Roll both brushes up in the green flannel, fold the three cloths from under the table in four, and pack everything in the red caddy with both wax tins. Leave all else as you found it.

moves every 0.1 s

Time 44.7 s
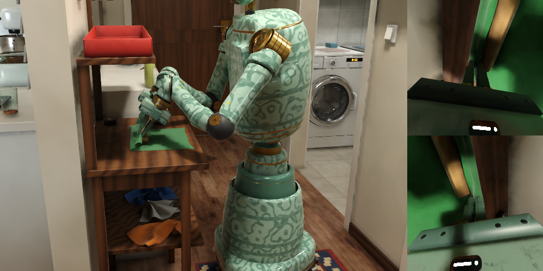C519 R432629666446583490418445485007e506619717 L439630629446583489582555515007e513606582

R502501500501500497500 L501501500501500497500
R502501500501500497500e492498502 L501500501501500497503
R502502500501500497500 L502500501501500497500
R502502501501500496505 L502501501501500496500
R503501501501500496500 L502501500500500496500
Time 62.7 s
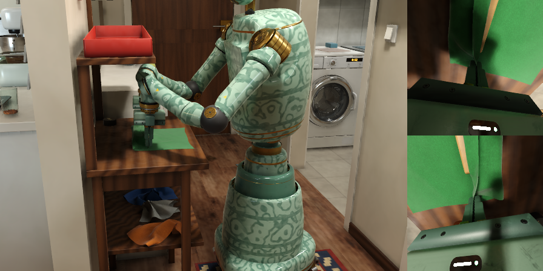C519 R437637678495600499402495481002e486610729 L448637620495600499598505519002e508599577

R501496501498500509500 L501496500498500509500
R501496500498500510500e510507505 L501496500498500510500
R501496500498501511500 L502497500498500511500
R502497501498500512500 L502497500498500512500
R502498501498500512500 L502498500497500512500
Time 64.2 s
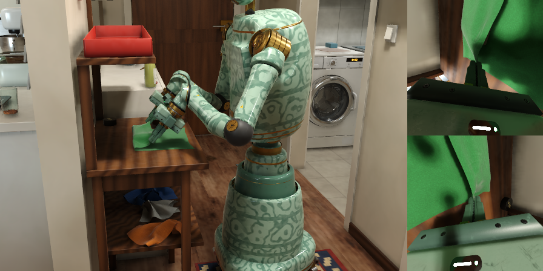C519 R439632679437576488425435486002e518624733 L450632620436576488575565514002e527607569

R501501501498500509500 L502501500498500509500
R501501501499501508500 L501501500498500508500
R501501501499500507500 L501501500499500507500
R501501500499500504500
R501501500
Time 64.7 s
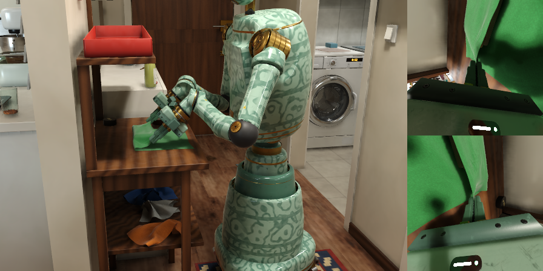C519 R439632680428568486434426487002e525625735 L451632620427567486566574513002e530607567

hold
hold
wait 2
R500503500500500501500 L500503500
R500506500 L500505500
R501507500e500500504 L501507501
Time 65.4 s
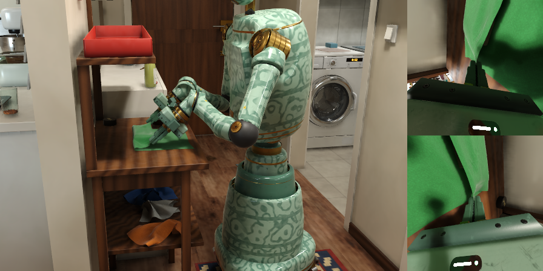C519 R439634679427567486434426488002e526625735 L451633620427567486566574513002e530607567

R501507500 L501507501
R501506500 L501507501
R501506500500500500510 L501506500499500500505
R501504500500500500505
R501502500500500500506 L501502500500500500506
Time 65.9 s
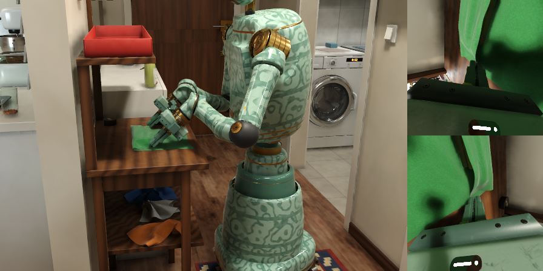C519 R440636679427567486434426488003e527625736 L451636620427567485566574512010e531608568

R501501501
R502501501500500500507 L502501501
R504500501501500498500 L504500502500500498500
R507500500501500495508 L507500502501500496500
R512499500501500493500 L511500502501500495500
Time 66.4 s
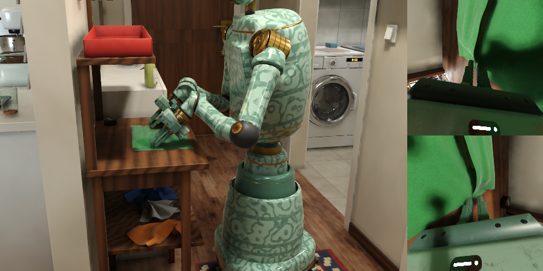C519 R441636680429569487432428487011e527625736 L453636620429569486568572513010e531608568

R516499501502500493500 L515501504501500494503
R518499501502500492500 L517500506501500494500
R518500500501500491500 L517500506501500493503
R516499499501500491500 L515500505502500492500
R514499499502500491503 L513500505502500491500
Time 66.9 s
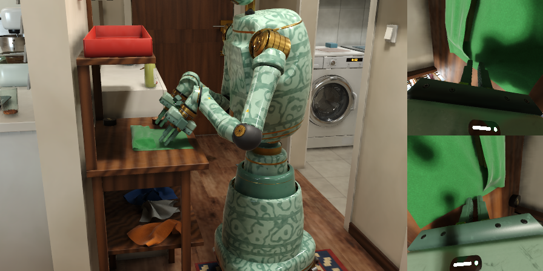C519 R450635680440579488422439485011e526625734 L461635623438577488576563514014e533611570

R513499498502500491500e485498496 L512499506502500490500
R512500497502500490500 L511499506502500490500
R511500498502500490500 L510500506502500490500
R512500497502500490500 L509500506502500490503
R511499496502499491500 L509500506501499490500
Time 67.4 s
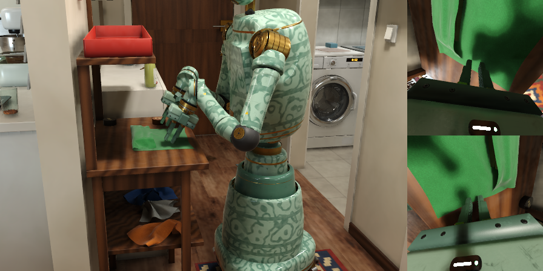C519 R457634678456589492412455483014e519624732 L467634626454588491587547516017e533614577

R510499496502499491503 L508499506501499490500
R509500496502500491500 L507499507502500490500
R509500495502500492504 L506499507502500491500
R508500495501500492500 L506500506501500492500e491501511
R507500495501500493500 L505500506501500492503e488497504
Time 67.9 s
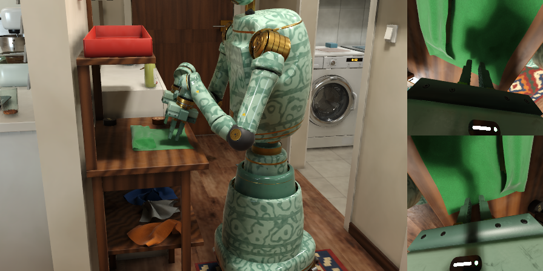C519 R461633676469595495407469482018e508621732 L470633629469595494593532517017e530616585

R506499493500499493500e463484513 L504499506501500493500e485493498
R506500495501499493500e455478520 L504499505501500493500e483491494
R505501498502500494500e463480515 L503500505501500494500e483489491
R505501498501500495500e478487506 L502500504501500495500e484488490
L502501502501500497500e489491492
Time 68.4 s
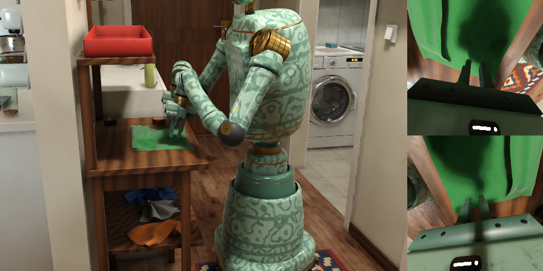C519 R464632674478598496404478482018e492614737 L472632632479598495596522518020e522612583

R501501500500500498500 Le495496496
L500501500
hold
R501501500 L501501500
R506504498500500497500 L505504503501500497500
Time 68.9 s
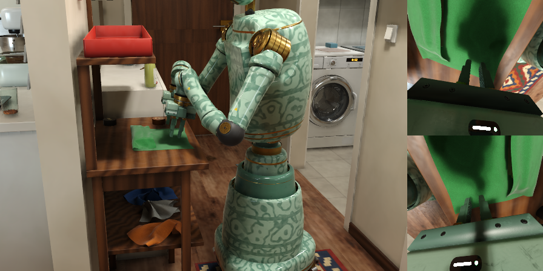C519 R464632674480598496404479482018e491613737 L472632632480598496596521518020e521611582

R511506497501500495500 L509507506501500494500e493493494
R514508497502500493500 L511508508501500493500e490491493
R514508497501500493503 L512508508502500493500e491491493
R514508497501500493500 L512508508502500493500e492493494
R514507497501500493500 L511508507502500493500e492493496
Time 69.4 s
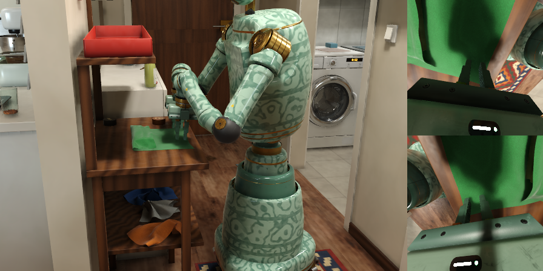C519 R471636672492600499402492482021e491613736 L478636636492600498598508519020e518608579

R513508497501499493500 L512508508502500493500e493494497
R512507497501499493500 L511507507502500493500
R509505498501500495500 L508505505
hold
hold
hold
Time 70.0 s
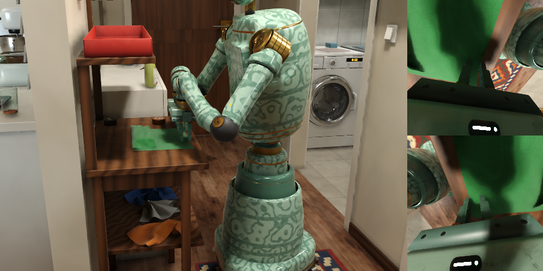C519 R475638671500600500402500481021e490613735 L481638638500600500598500519020e516607579

R500502500 L499503500
R500505500 L498506499
R500507500 L498507499
R500506500 L499506500
R500504500 L500505500
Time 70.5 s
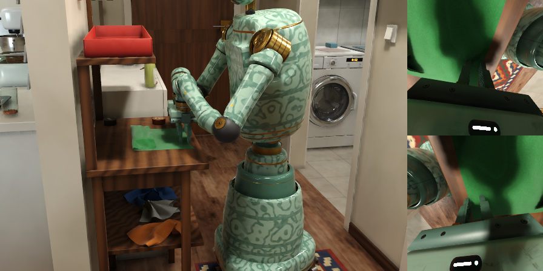C519 R475640671500600500402500481021e492614735 L481639638500600500598500519020e517608580

R500504500
hold
L500504500
L500503500
hold
R500503500500500500496 L499503500500500500497
R499503500
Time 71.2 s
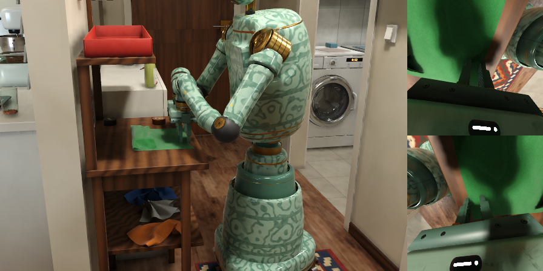C519 R475640671500600500402500481018e492614735 L481639638500600500598500519017e517608580

R498503500500500500496 L498504500500500500496
R497503500 L497503500
R496503500499500500493 L496503499500500500493
R495504500499500500493 L495504499500500500493
R496504500500500501495 L496504499500500500495
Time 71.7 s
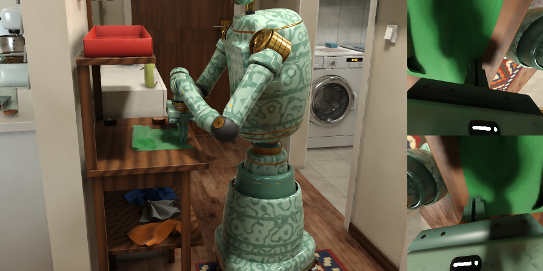C519 R474640671500600499402500481004e492614734 L479639638500600500598500519003e516608580

R497503500 L498503499
hold
hold
R499504501 L500504499
hold
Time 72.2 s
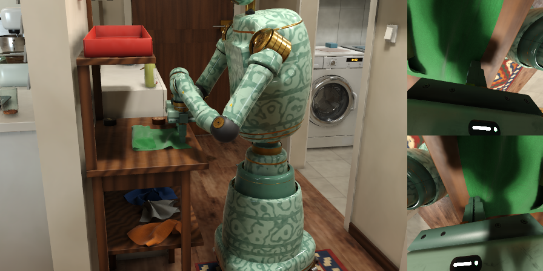C519 R473640671500600500402499481001e492614734 L479639638500600501598500518000e516608580

hold
hold
L500500500
L499498499500500500515e493492494
L498498499e491490493
L496499499500500500519e492491495
